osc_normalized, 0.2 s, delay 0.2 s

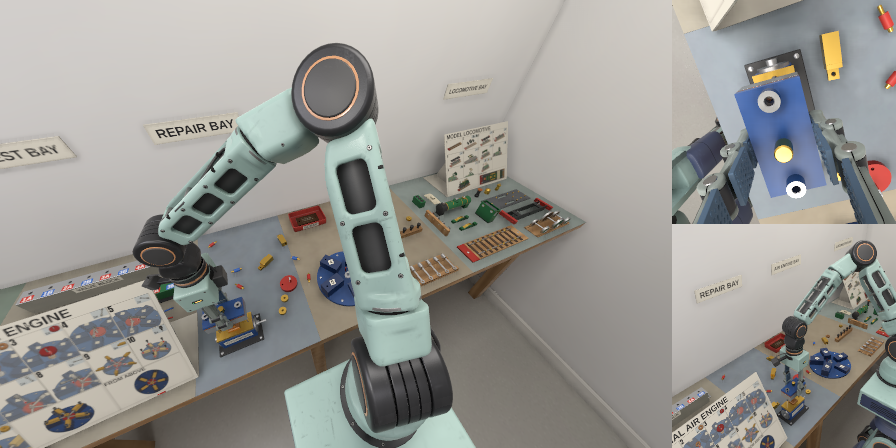R 327 274 150, 0 0 -100, 100 0 0, 49. Base. Camera -5 104 714, 65 -27 -71, -38 -92 0

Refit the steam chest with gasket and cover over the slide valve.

[-0.003, 0.007, -0.032, 0.000, 0.000, 0.000, 0.45, 0.000, 0.000, 0.000]
